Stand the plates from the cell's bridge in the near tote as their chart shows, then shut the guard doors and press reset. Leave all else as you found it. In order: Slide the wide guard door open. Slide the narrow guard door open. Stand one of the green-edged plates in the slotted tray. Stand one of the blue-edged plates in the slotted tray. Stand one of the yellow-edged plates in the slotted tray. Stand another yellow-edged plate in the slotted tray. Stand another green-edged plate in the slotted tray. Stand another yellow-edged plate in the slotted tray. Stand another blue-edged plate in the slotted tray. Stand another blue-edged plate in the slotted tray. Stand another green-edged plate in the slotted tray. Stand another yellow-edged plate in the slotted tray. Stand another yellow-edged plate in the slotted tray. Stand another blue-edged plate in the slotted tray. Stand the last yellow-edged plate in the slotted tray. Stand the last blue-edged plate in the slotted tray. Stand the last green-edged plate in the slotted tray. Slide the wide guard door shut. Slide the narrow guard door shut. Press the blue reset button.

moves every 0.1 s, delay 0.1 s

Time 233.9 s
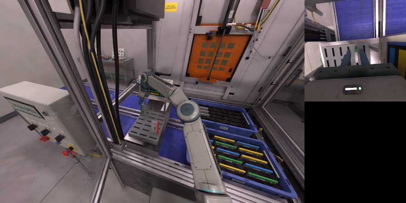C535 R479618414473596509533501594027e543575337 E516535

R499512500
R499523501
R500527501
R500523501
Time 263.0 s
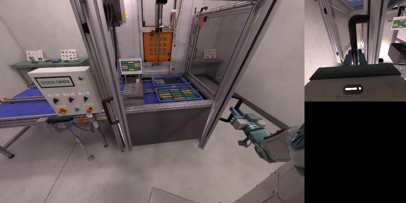C535 R608585359506500600400500506017e557522261 E516535

R453499537500494500500
R454499539500494500500
R456499541500494500500
R457499542500495500500
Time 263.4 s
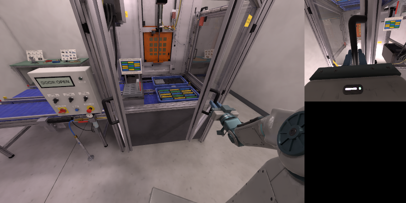C535 R588585374499500600400500499018e554523264 E516535

R459499542500496500500
R461499544500496500500
R463499545501497500500
R464499546501497500500
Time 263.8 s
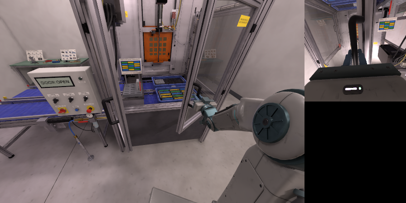C535 R570585392494501600400500494018e553524273 E516535

R466499547501497500500
R468498548500497500500
R470498549
R472498550
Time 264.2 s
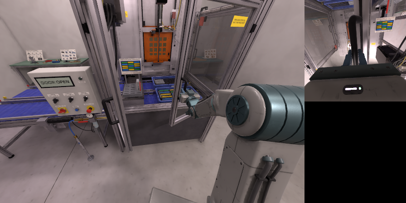C535 R555586412491500600400499491017e552528287 E516535

R473498551501498499500
R475498551e490521537
R477498552
R479498552501498500500
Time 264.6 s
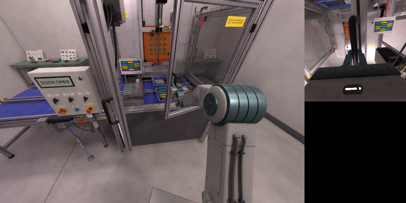C535 R543586434490500600400500490018e548536302 E516535

R481497553
R483497552
R486497549501498499500
R489497542
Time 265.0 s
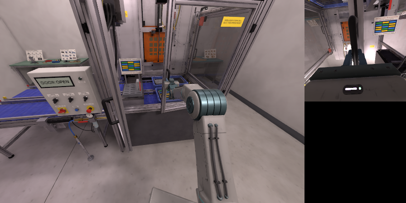C535 R535586457490501600400499490018e544549318 E516535

R492497530
R495497519
R497497513
R498497511
